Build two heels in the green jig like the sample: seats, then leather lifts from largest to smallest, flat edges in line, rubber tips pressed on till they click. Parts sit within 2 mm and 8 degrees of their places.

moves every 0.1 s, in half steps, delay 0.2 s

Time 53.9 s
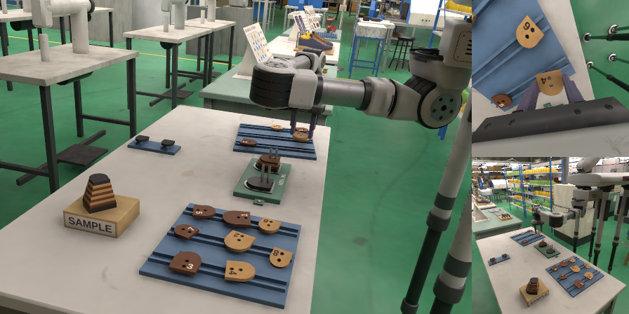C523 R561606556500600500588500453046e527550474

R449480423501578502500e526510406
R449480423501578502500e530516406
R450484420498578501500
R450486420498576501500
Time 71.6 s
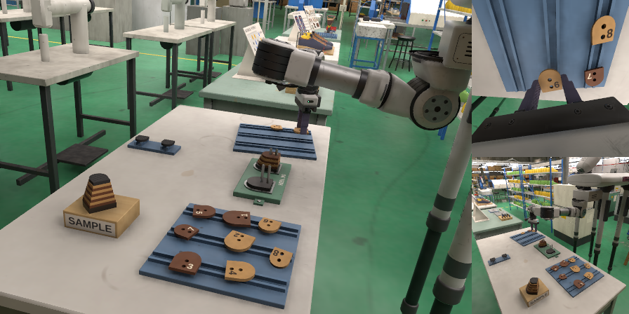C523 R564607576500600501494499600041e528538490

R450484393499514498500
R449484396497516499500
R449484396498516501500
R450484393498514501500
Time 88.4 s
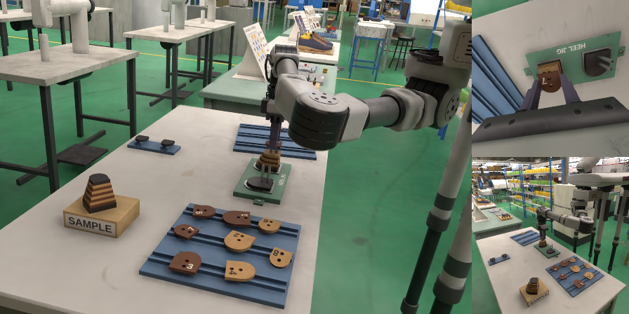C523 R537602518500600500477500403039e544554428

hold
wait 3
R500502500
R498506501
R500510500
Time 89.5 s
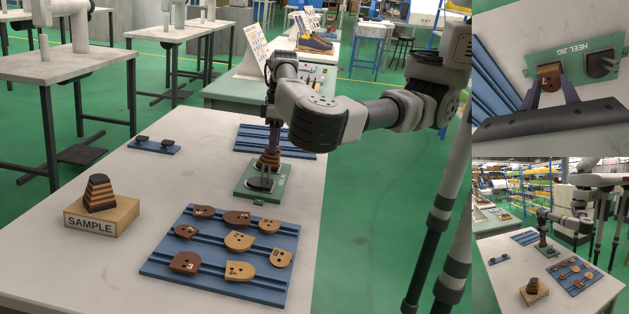C523 R537605518500600500478500403039e544555428

R500510500
hold
hold
R500500500500500500510
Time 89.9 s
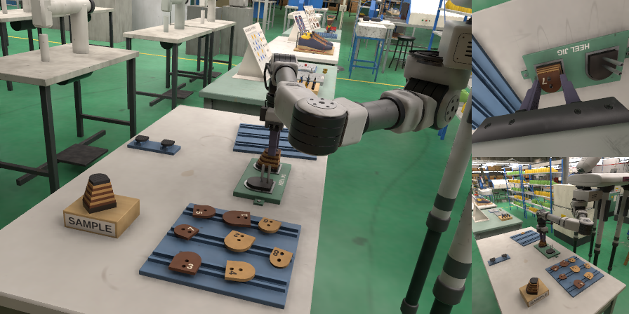C523 R537607518500600500478500403039e544556428

hold
hold
hold
hold
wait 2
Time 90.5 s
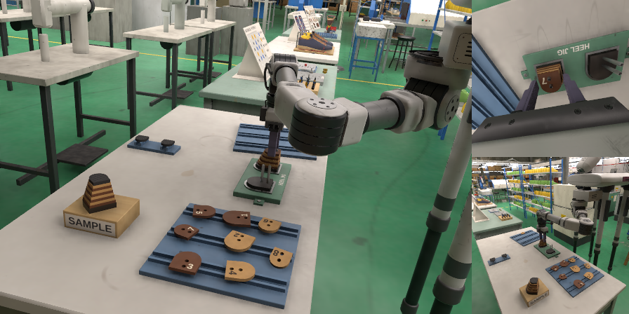C523 R537607518500600500478500403049e544556428

hold
R500488500
R500476504
R505470527500496500500
R508474554500494500500
R510484585500490500500
R512494602500490500500
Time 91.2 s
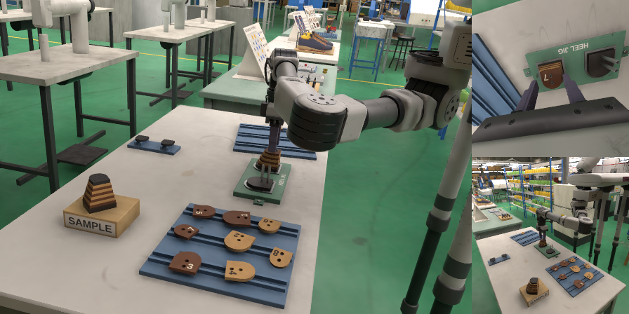C523 R537603520500600500478500402049e543554430

R514502610502490499500
R514506612502488499500
R514508612500488500500
R514510612500490500500e474504617
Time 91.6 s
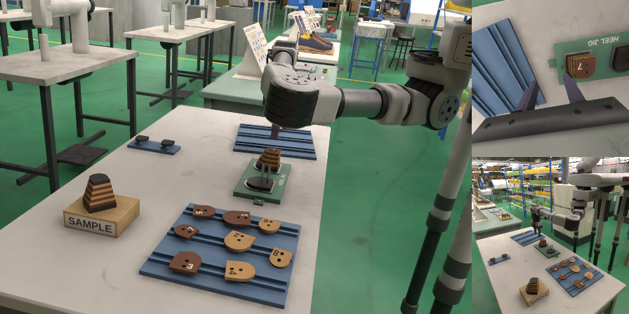C523 R539601540500600500485500401049e533551449

R514510612501490502500
R514510612503490501500
R514510612502490499500
R512512611500488500500
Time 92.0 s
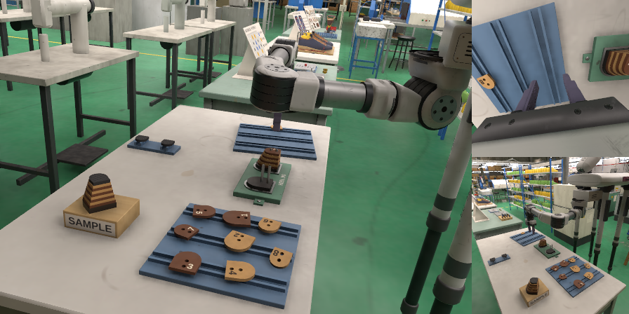C523 R542603562500600499493499400049e527550473

R512512611501488502500
R514512610503490501500
R512514602502490499500
R511520587500492500500
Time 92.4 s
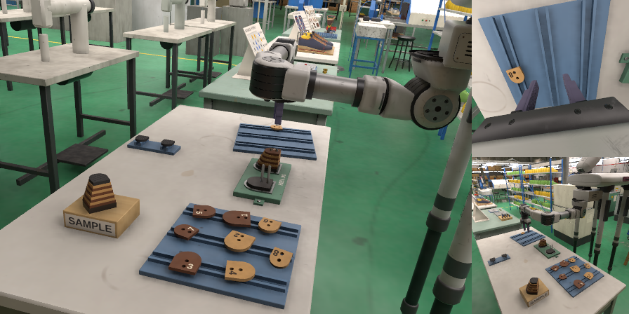C523 R546605588500600499502499400049e529550502

R506524555501494502500
R503524528
R497516508
hold
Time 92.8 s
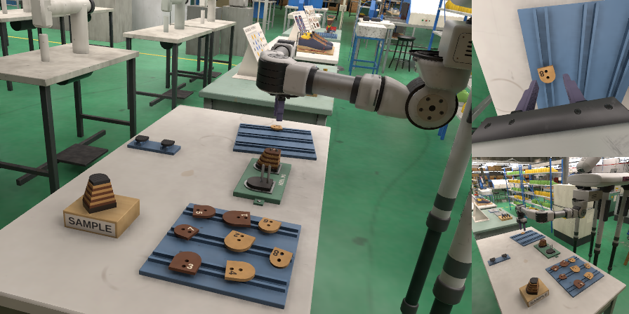C523 R548609603500600499507499400049e533552514

hold
hold
R500506500
R502514499
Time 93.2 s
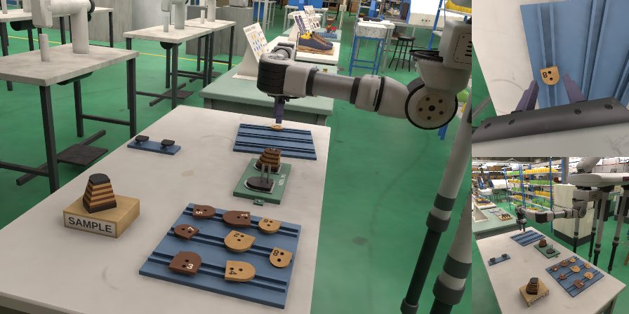C523 R548611604500600500507500400049e533553514

R502524499
R500528500
R500526500
R500518500
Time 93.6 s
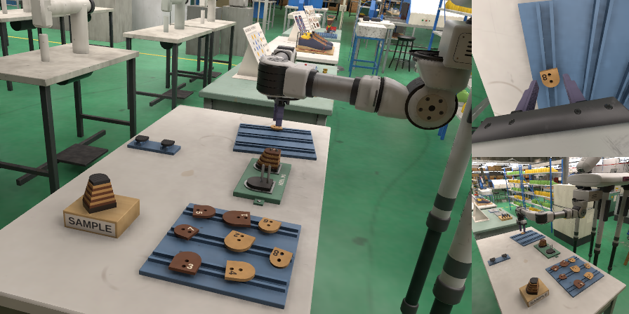C523 R548615604500600500507500400049e533555514

R500508500
hold
hold
R500500500500500500479
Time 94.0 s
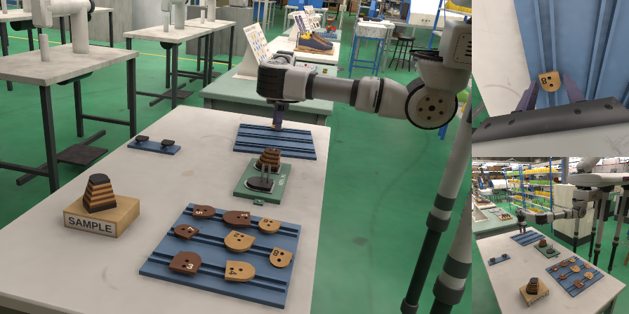C523 R548617604500600500507500400049e533556514

hold
hold
hold
hold
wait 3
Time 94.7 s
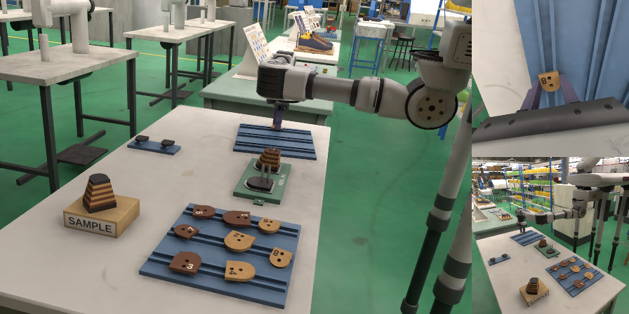C523 R548617604500600500507500400036e533556514

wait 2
R500488500
R501474497e499494498
R498452487500504500500
R495442469500506500500
R490450437500510500500
R488472407499510498500
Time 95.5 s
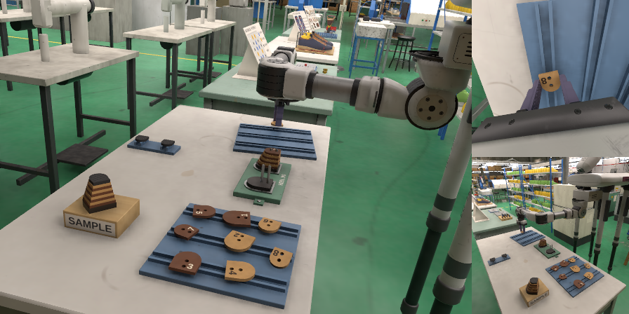C523 R548610602499600500505500400036e532552512

R486486390499510498500
R486488388499510498500
R486488388500510500500
R486488390498510501500
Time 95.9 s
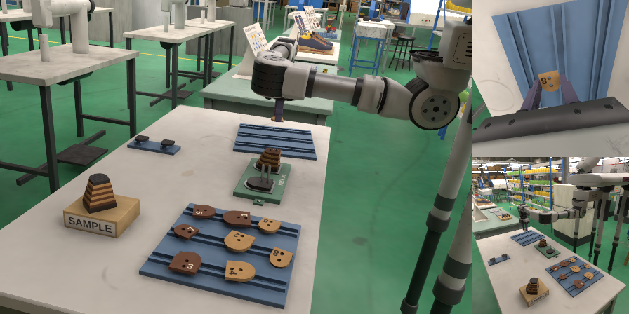C523 R546605587500600501500501400036e528550497

R486490390497512499500e503506391
R486490388497512499500
R486490388499510498500
R487488387500510500500
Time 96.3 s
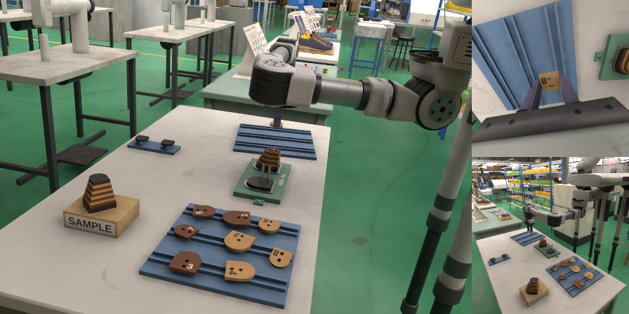C523 R542602561500600500491500400036e528550469

R488488389500510500500
R486488390498510501500
R486490393497510499500
R487492399499510498500
